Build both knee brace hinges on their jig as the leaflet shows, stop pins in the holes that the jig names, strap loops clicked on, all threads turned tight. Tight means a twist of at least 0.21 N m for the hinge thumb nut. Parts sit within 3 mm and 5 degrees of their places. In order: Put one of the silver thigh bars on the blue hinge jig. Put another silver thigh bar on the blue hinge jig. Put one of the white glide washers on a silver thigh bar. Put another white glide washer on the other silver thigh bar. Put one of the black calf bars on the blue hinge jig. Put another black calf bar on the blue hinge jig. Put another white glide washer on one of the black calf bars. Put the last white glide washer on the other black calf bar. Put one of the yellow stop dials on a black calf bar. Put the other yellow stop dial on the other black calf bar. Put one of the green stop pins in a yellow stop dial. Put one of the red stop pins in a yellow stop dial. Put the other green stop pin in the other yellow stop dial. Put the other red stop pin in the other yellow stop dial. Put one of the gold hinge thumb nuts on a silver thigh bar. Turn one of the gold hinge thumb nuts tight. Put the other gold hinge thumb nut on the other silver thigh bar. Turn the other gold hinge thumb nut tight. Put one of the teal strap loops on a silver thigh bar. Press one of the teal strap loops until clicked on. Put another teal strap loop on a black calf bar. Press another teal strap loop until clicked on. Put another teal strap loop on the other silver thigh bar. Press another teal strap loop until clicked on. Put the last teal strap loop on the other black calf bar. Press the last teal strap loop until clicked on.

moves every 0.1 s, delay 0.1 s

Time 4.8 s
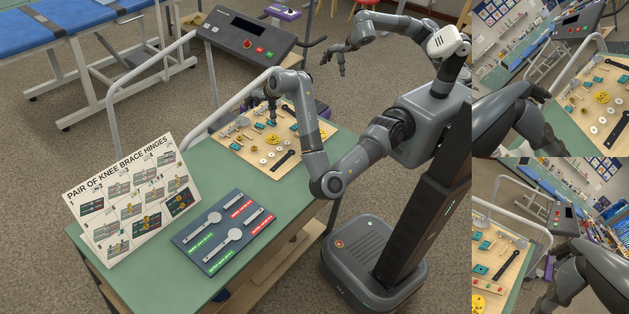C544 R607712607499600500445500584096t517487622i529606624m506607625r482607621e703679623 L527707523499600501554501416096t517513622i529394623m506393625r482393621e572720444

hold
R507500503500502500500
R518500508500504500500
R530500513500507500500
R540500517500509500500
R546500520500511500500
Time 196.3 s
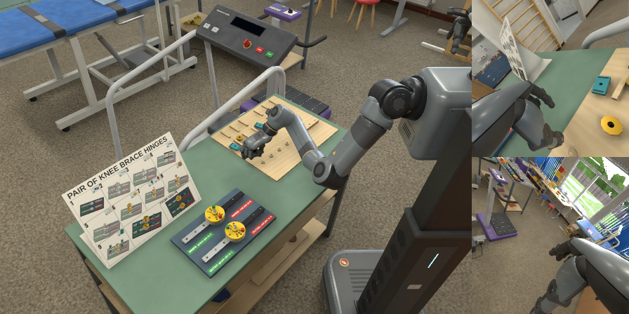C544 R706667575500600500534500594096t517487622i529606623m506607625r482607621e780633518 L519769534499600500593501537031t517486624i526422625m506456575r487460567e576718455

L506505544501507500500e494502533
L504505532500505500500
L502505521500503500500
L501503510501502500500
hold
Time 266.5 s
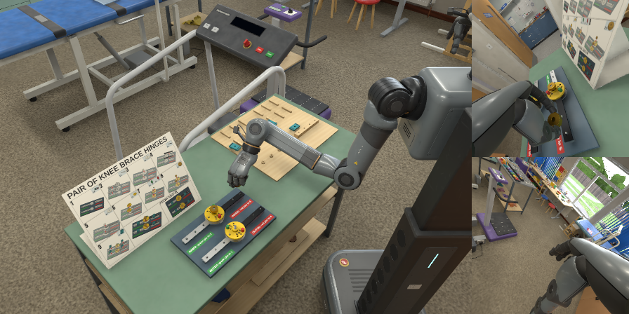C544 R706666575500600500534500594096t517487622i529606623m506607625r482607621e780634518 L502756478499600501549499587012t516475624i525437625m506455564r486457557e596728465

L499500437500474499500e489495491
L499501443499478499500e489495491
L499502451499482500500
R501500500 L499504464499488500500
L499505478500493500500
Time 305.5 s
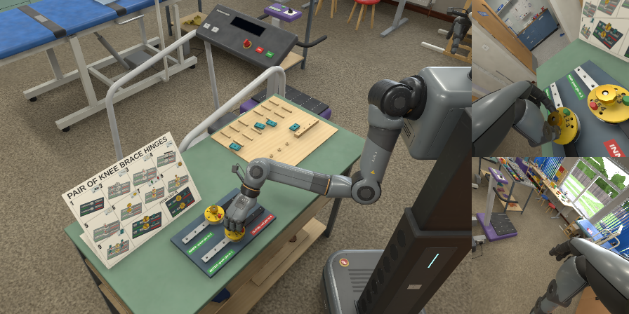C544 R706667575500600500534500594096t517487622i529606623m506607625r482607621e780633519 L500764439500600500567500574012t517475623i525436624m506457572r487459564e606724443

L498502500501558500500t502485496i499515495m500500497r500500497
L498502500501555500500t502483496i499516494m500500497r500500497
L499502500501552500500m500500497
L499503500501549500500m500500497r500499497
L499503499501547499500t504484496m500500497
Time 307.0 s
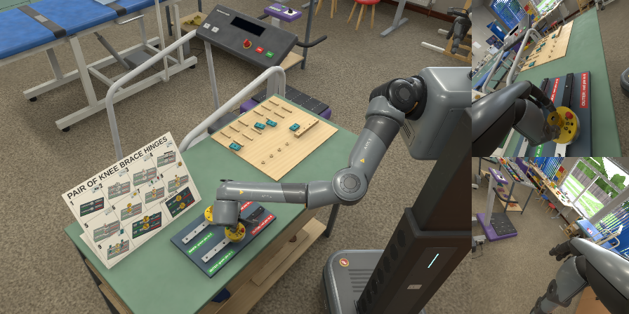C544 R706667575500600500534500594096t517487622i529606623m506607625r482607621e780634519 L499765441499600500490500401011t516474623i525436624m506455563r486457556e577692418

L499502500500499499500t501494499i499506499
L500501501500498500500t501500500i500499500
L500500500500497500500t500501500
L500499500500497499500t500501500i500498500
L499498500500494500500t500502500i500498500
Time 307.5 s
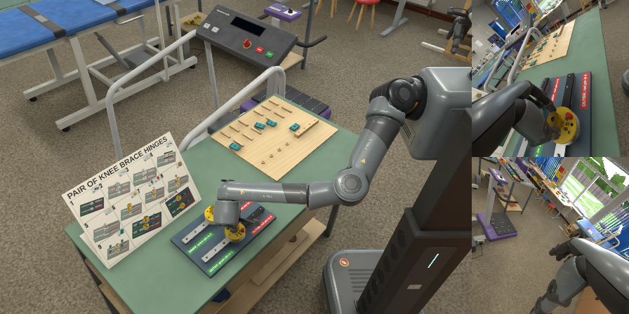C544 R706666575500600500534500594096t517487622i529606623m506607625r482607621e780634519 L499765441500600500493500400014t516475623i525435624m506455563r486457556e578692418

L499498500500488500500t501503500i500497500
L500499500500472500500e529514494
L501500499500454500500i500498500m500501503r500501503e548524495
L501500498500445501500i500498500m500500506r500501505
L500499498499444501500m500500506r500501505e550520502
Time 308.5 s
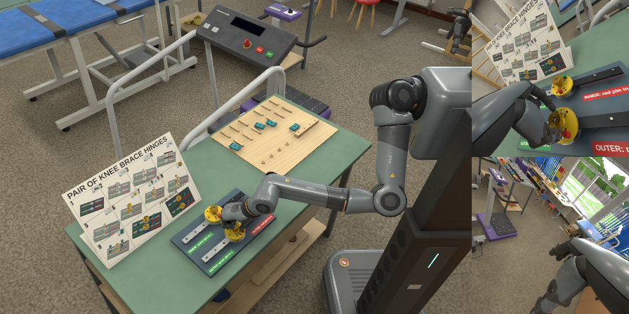C544 R706666575500600500534500594096t517487622i529606623m506607625r482607621e780633519 L499764439501600500598499478019t516479623i526429625m506456573r487460565e611711423

L501500500499448501500m500500501e495514520
L501501499499447501500
L501501500499446500500
L501501502498443500500e467519544
L501500502498441500500
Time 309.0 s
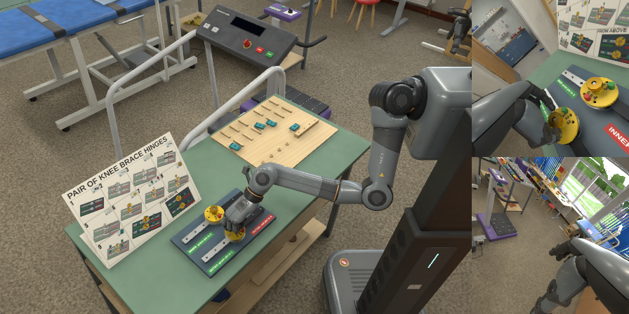C544 R706666575500600500534500594096t517487622i529606623m506607625r482607621e780633519 L500764439500600502572499569020t516479623i526429625m506456575r487459567e607722439

L501499501499442500500
L502499502499459499500
L501500502499482499500e484500519
L501500500499496499500
hold
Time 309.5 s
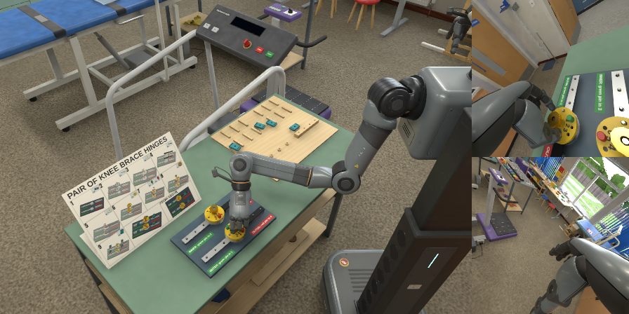C544 R706666575500600500534500594096t517487622i529606623m506607625r482607621e780633519 L500764440499600500499500600020t516479623i526429625m506456575r487459567e591725458

hold
hold
L499500500500502500500t501496500i500503500
L500500500500504500500t501495500i500504500
L500500500500505500500t500495500
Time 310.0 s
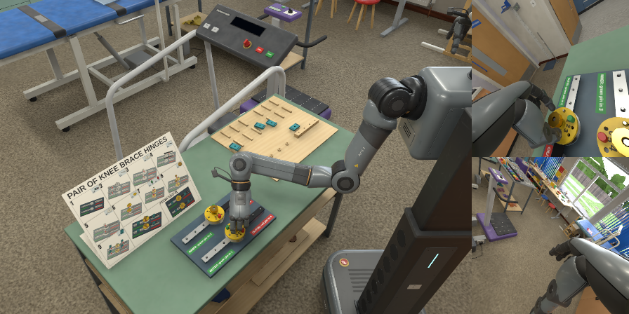C544 R706666575500600500534500594096t517487622i529606623m506607625r482607621e780633519 L500764440500600500500500600019t517478623i526430625m506456575r487459567e591725458

L500500499500505500500t500496500i500504500
L500500499500507500500t500501500
L500501499500513500500i500504500
L500502499501531500500t500493499i500504499m500500499r500500499
L499502499501549499500t501486497i499510497m500500497r500500497
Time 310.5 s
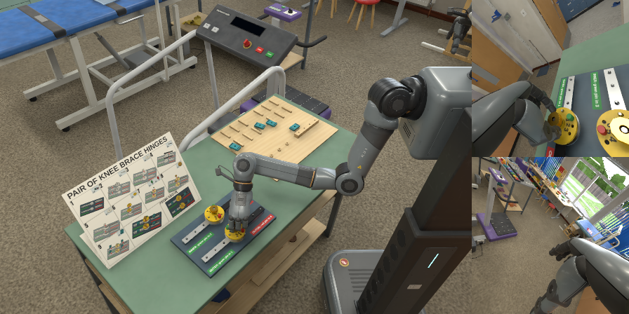C544 R706666575500600500534500594096t517487622i529606623m506607625r482607621e780633519 L500764440500600500515500599014t517476624i525434625m506456575r487459567e594725455

L499501498500556499500t501484496i499511496e538489455
L499502498501557500500t501484496i499513496m500500497r500500497
L498502499501558500500t502483495i499514495m500500497r500500497
L498502499501558500500t503482495i499515495m500500497r500500497
L498502500501555500500m500500497r500500497
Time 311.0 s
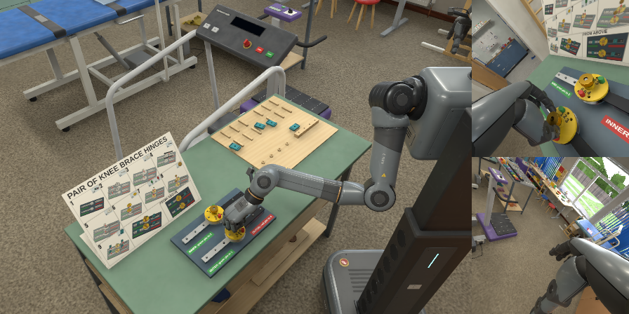C544 R706666575500600500534500594096t517487622i529606623m506607625r482607621e780633519 L499765440500600499592500539011t515473623i525435624m506456571r487459563e611718433

L498502500501552500500m500500497r500500497
L498502500501549499500
L498503499501547499500m500500497r500499498
L498503499501547499500e464468485
L498503500501547499500e466498506
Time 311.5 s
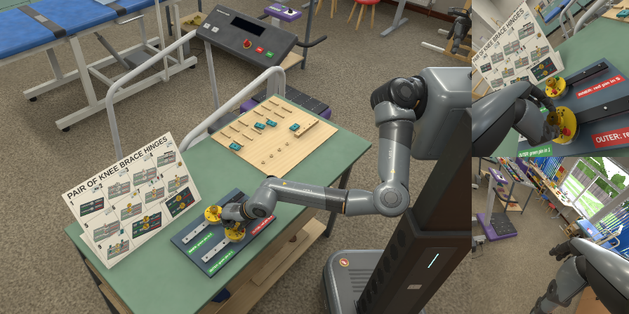C544 R706666575500600500534500594096t517487622i529606623m506607625r482607621e780634519 L499765440500600499584500445011t516473623i525436624m506456566r487459558e603694409

L498502501501548499500m500499498r500499499e466519522
L499503502501552499500e456514526
L499503503501555499500
L499502502500539499500
L499502502500516499500
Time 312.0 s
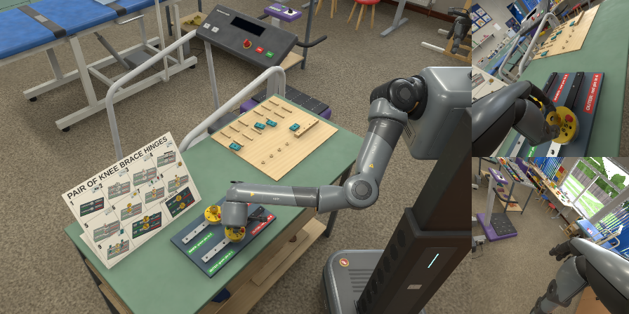C544 R706666575500600500534500594096t517487622i529606623m506607625r482607621e780633519 L499765441499600500504500400011t516473623i525435624m506455563r486458557e582695418

hold
hold
L499501500500499499500t504485496i499513496
L499501500500498499500t502494499i500506499
L499499501500497500500t500501500i500499500
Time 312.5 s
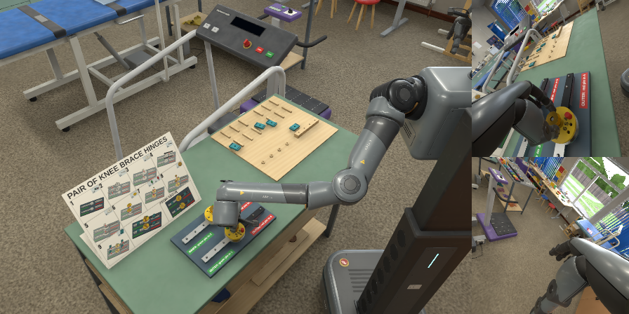C544 R706666575500600500534500594096t517487622i529606623m506607625r482607621e780633519 L499765441500600500490500400011t515473623i525435624m506455563r486458557e577694419

L500498500500496500500t500501500
L500496500500493500500t500501500i500498500
L500493500500488500500t500502500i500498500
L500490500500481500500t500505500i500496500m500500501
L500489499500477500500t501506500i500495500m500501505r500501504e524507492
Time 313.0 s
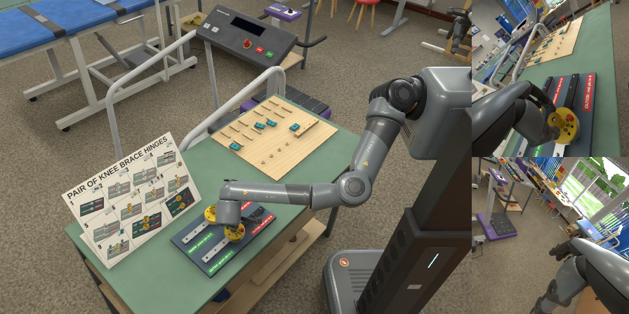C544 R706666575500600500534500594096t517487622i529606623m506607625r482607621e780633519 L498763441500600500503500400015t515475623i525433625m506455563r486458557e581694417

L500492499500485500500i500495500m500500506r500502506e517507497
L500498500500495500500m500500506r500502507
L499501501t501501500m500500506r500501505
Lm500501505r500500503
L500500500r500500502
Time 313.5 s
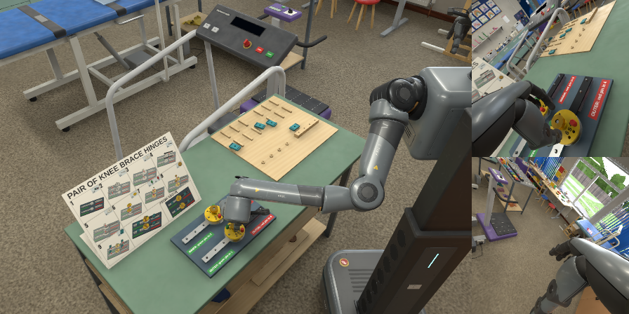C544 R706666575500600500534500594096t517487622i529606623m506607625r482607621e780633519 L498760441500600500525500403023t516481623i526427625m506456571r487460564e588697415

Lm500500502
L501499499
L502500499
hold
L500500500
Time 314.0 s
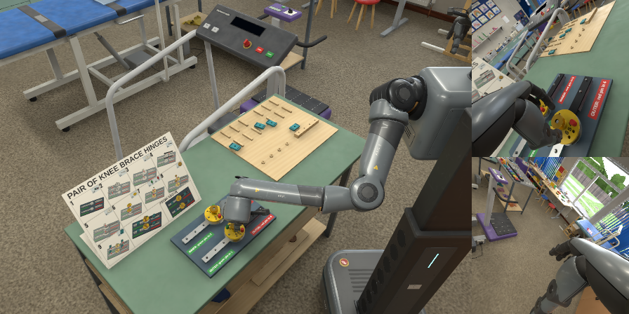C544 R706666575500600500534500594096t517487622i529606623m506607625r482607621e780633519 L499760441500600500525500403023t517481623i526426625m506456575r487460566e588697415

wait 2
Lt500501501i500498501m500500501
Lt500508501i501490502m500499511
Lt500518501i502482501m500487533
Lt500526499i502474499m500456546
Lt500523497i502478497m500443535
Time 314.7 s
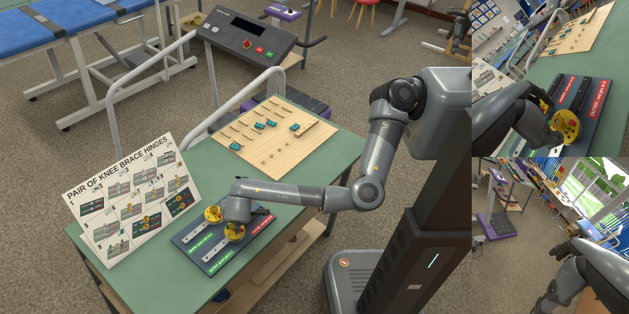C544 R706666575500600500534500594096t517487622i529606623m506607625r482607621e780633519 L499760441500600500525500403038t517489625i527416626m506455590r487460566e588697415

Lm500454515
Lm500475501
hold
hold
hold
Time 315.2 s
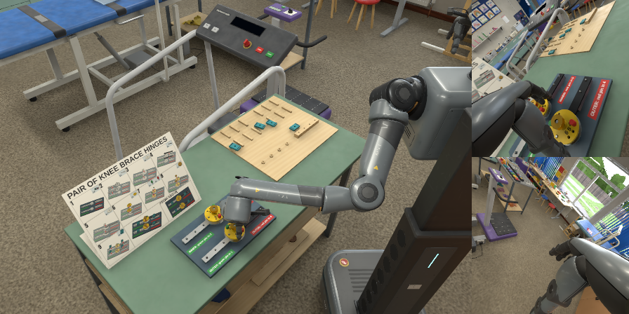C544 R706666575500600500534500594096t517487622i529606623m506607625r482607621e780633519 L499760441500600500525500403096t517512622i529395624m506394625r487460566e588697415

L502500500500482500500t500490502i500503501m500503500e521514503
L504500500500464500500t500485502i499508501m500508500e539523505
L504499500500458501500t500483502i499511501m500512500e542521506
L502499501499458501500t500487500i499509499m500512500e536518509
L500500501500458501500t500488500m500512500
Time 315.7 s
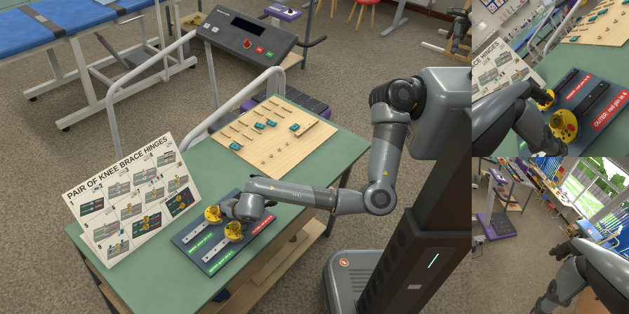C544 R706666575500600500534500594096t517487622i529606623m506607625r482607621e780633519 L500760440500600500563500422080t517499624i528404627m506401625r487460566e601704417

L499501501500458501500t500487500i499506499m500512500
L499501500500458500500t500491500i499510500m500512500e518519520
L500500500499458500500i499512500m500512500e510511513
L500500500499458500500t500498500i499511500m500510500e503505506
L500501500499458501500t500498500i500505500m500505500e496507509
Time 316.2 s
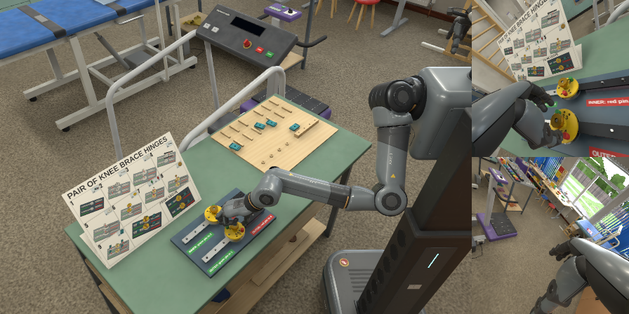C544 R706666575500600500534500594096t517487622i529606623m506607625r482607621e780633519 L500760440501600500600500491047t517483624i527418625m506420625r487460566e613713425

L499502500499458501500t500498500i500505500m500503500
L499504500500458500500t500501500i500501500
L499505500500458500500t501494499i500504499m500505499r500500499
L499505500499458499500t500499500i500501500m500501500r500500501e475515532
L500506500499458499500t501492499i500505500m500504499r500500499e471511531
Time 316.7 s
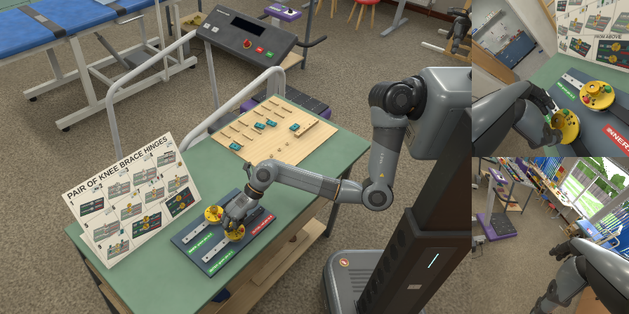C544 R706666575500600500534500594096t517487622i529606623m506607625r482607621e780633519 L499761440499600501576500566038t517481624i526426625m506427625r487460566e608721438

L500506499499458499500t500501500i500500501m500498500r500500501e469508533
L500505500499458499500e467506537
L501505500499460499500i500498500e468502536
L501503501499475499500e479500523
hold
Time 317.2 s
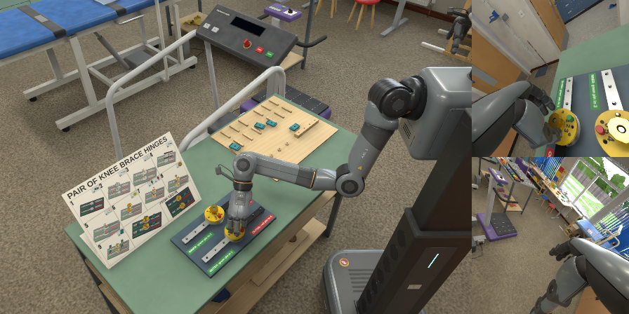C544 R706666575500600500534500594096t517487622i529606623m506607625r482607621e780633519 L500764440499600500507500600035t517479623i526427625m506427624r487460567e592725456

hold
L501500499
Lt500497500i500503500m500502500
Lt500495500i499506500m500504500
L499501500m500504500
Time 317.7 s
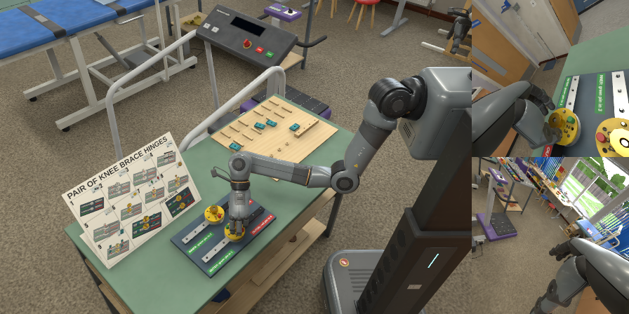C544 R706666575500600500534500594096t517487622i529606623m506607625r482607621e780633519 L500764440500600500500500600035t517479623i526427625m506427624r487460567e590725458

Lt500496500i499506500m500504500
Lt500502500i499506500m500504500
Lt500502500i499506500m500504500
Li500501499m500504500
Li500500499m500504500
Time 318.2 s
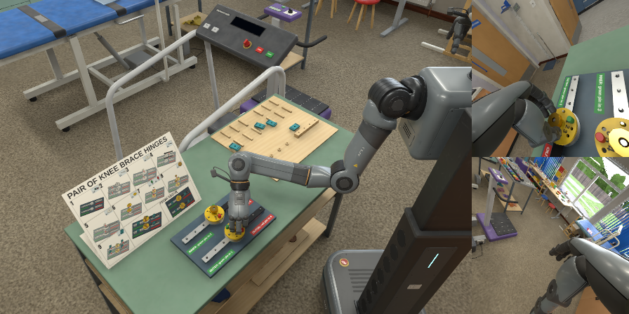C544 R706666575500600500534500594096t517487622i529606623m506607625r482607621e780633519 L500764440500600500500500600026t517477623i525436625m506434624r487460567e590725458

L500501501m500504500
Lm500504500
L500501500m500504500
L500501500i500499500m500505500
L500501500t501486497i500506498m500505497r500500498
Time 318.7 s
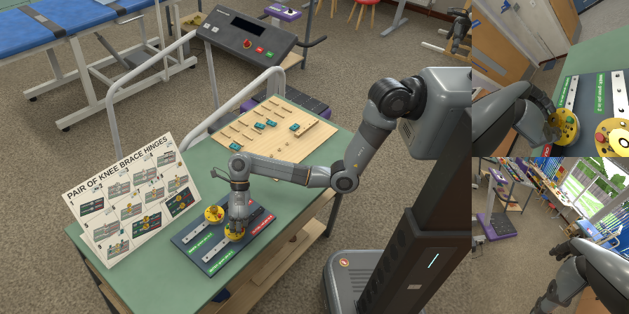C544 R706666575500600500534500594096t517487622i529606623m506607625r482607621e780633519 L500764440500600500500500600024t517478623i525435624m506439625r487460567e590725458

Lt502476494i499511497m500509495r500500497
Lt502481495i499508498m500507496r500500497
Lt503479494i499509497m500509496r500500497
Lt503475492i499512496m500511495r500500497
Lt503474491i499513496m500512494r500500497
Lt504472491i499515496m500514494r500500497
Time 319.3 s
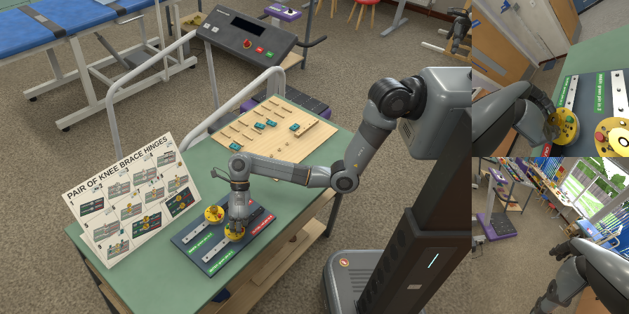C544 R706666575500600500534500594096t517487622i529606623m506607625r482607621e780633519 L500765440500600500500500600019t516474623i525437624m506441624r487460562e590725458

Lr500500497
L499501500i499515495
Lr500499498
Lt504470489i499515494m500514493
Lt505466487i499517493m500515492r500499499
Lt506462485i498519493m500517491r500499499
L499501501500506500500t506461483i498520492m500518490r500499499
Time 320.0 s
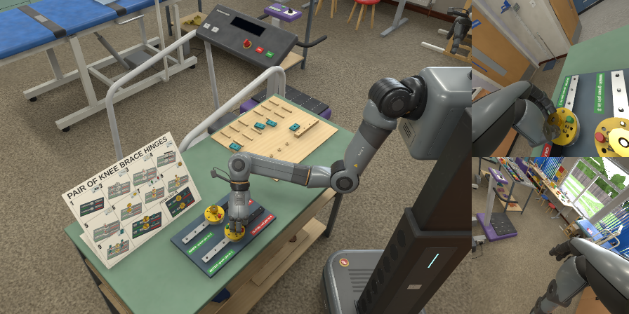C544 R706666575500600500534500594096t517487622i529606623m506607625r482607621e780633519 L500765440500600500500500600018t516474623i525437624m506441624r487459558e589725458

L499502501500518500500r500499499
L499503501501527500500
L499503501501530500500
L500503501500530499500
L500503501500530499500
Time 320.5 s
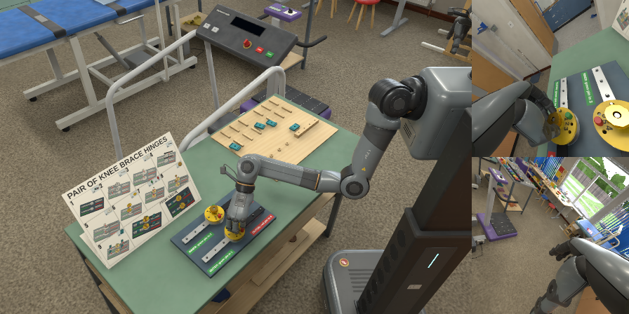C544 R706666575500600500534500594096t517487622i529606623m506607625r482607621e780633519 L499765440500600500534500594018t516473623i525437624m506441624r486458556e598725451

L500503502501530499500e521493475
L500503502501530500500
L500503502501530500500
L501503502501530499500
L501503502500523499500
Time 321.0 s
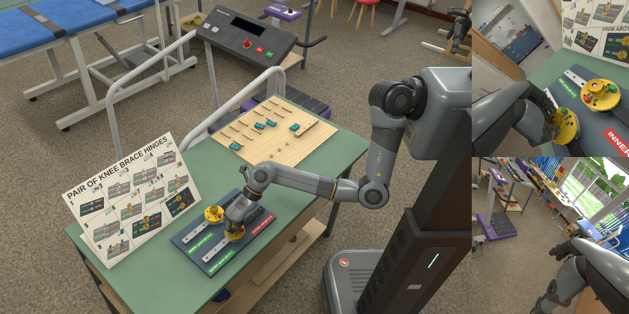C544 R706666575500600500534500594096t517487622i529606623m506607625r482607621e780633519 L499764440499600500578501562018t517473623i525437624m506441624r486458556e608722438

L501502502500512500500
hold
hold
hold
L500503502501508499500
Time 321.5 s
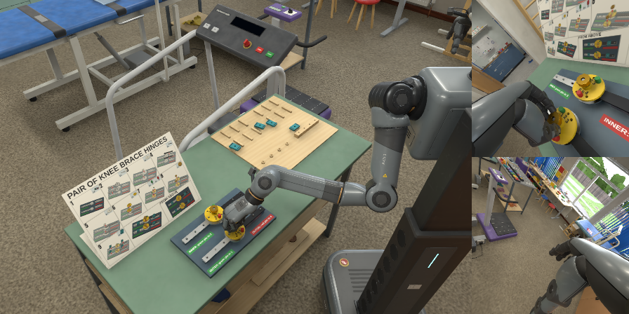C544 R706666575500600500534500594096t517487622i529606623m506607625r482607621e780633519 L499764440499600499590501544018t517473623i525436625m506441624r486458556e611719434

L500504501501516499500
L501504501500519500500
L501504502500519500500
L501504502500519499500
L501504502501519499500i498522491m500517491
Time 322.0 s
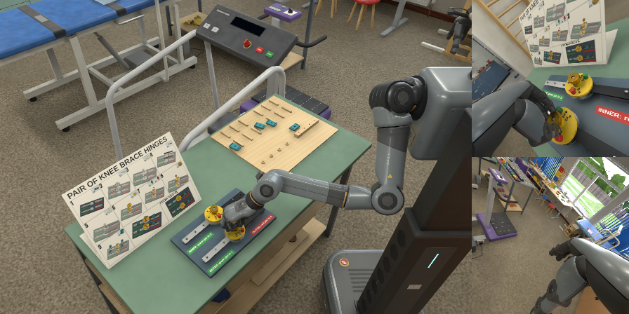C544 R706666575500600500534500594096t517487622i529606623m506607625r482607621e780633519 L499765440499600500599501516018t517473623i525436625m506442624r486458556e612715428

L501503502501519499500
L502503502500519499500
L502504502500519499500
L502503501500519499500
L502503501500519499500
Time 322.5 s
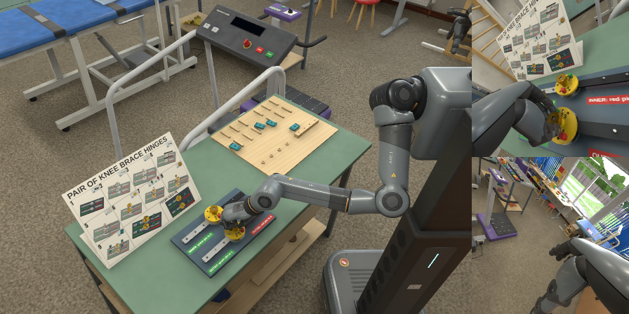C544 R706666575500600500534500594096t517487622i529606623m506607625r482607621e780633519 L499764440499600500598501482017t518473623i525436625m506442624r486458556e611707418

L502504501500519499500t503463484i498523491
L503503501501519499500
L503503502501519499500
L503504502500519499500
L503504501499519499500e487488494
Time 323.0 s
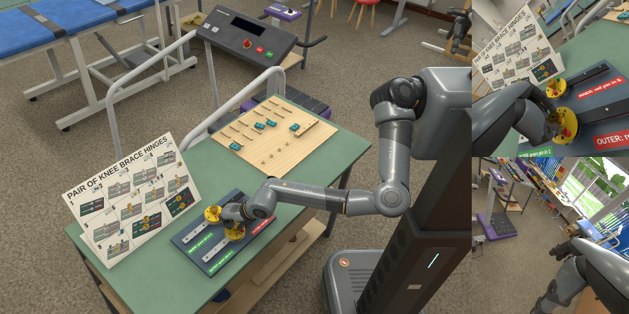C544 R706666575500600500534500594096t517487622i529606623m506607625r482607621e780633519 L499765440499600500586501450017t519473623i525435625m506442624r486458556e605696410

L503504501500519499500e488497500
L504504501500519498500t501463484i498524490m500516492e490504504
L504504502500515498500e493505505
L504504502500510499500e495504504
L504504501500508499500e496504503
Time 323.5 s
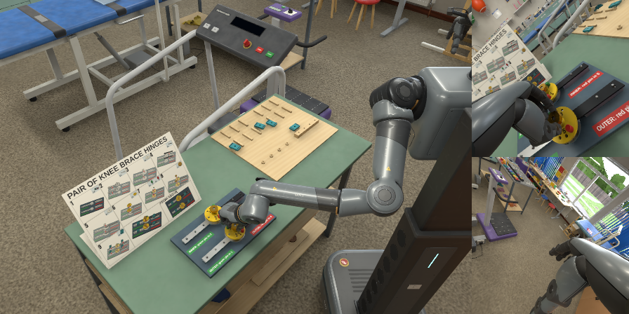C544 R706666575500600500534500594096t517487622i529606623m506607625r482607621e780633519 L498765440499600501568501427017t520473623i525435625m506443624r486458556e599694410

L504504501499508499500t499463484m500515493e496504503
L504504502499508499500e496504504
L504504501500508499500e496504504
L500500500500498500500e501499499
hold
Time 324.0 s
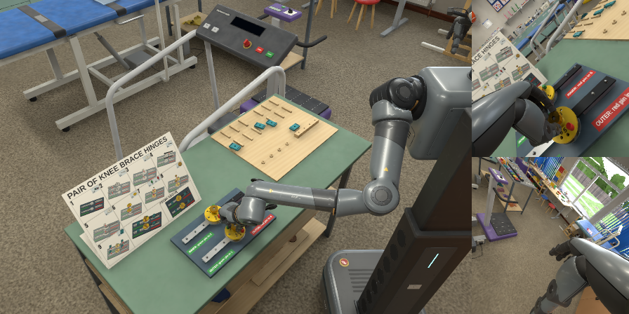C544 R706666575500600500534500594096t517487622i529606623m506607625r482607621e780633519 L498765440498600501561502421017t519473623i525435625m506443624r486458556e598696412

hold
hold
hold
hold
L503502500500506499500e497505503
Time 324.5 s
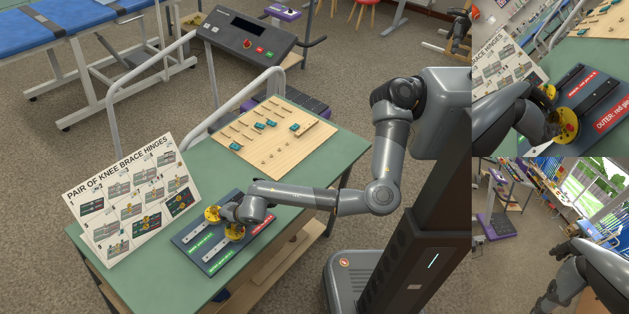C544 R706666575500600500534500594096t517487622i529606623m506607625r482607621e780633519 L498764441498600500564501423017t518473623i525435625m506443624r486458556e598695411

L505503501500511498500e495509507
L505504501500513498500e494511510
L500500500500499500500t500464484e501499499
hold
hold
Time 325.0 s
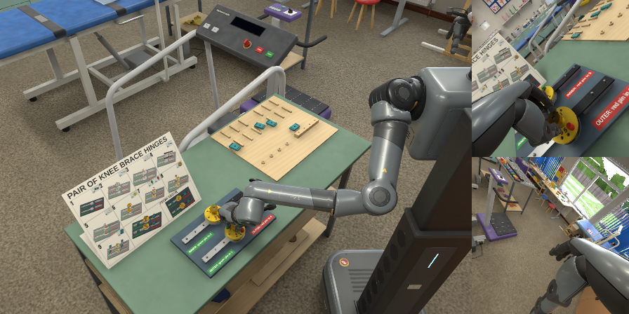C544 R706667575500600500534500594096t517487622i529606623m506607625r482607621e780634519 L498764440499600501559501420017t517473623i525435625m506443624r486458556e597698413

hold
hold
L501499500500498500500t500469488i498521492m500513493
L501498500500495500500t499486496i499509497m500506497
L501497500500495500500t501500500i500499500m500501500
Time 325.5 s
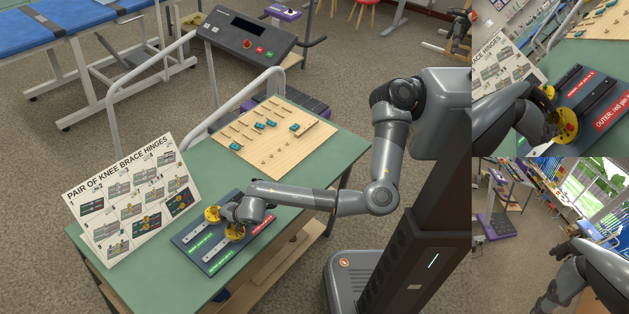C544 R706666575500600500534500594096t517487622i529606623m506607625r482607621e780634519 L498764441498600501562502422018t516473623i525435625m506442625r486458556e598697412

L500497500500496500500t501501500m500499500
L500497500500496500500t500501500i500498500m500499500
L500496500500497500500t500501499i500498500m500498499
L500496500t500503499i500496500m500496499r500500501
L500496500t500508500i501491500m500485499r500501505
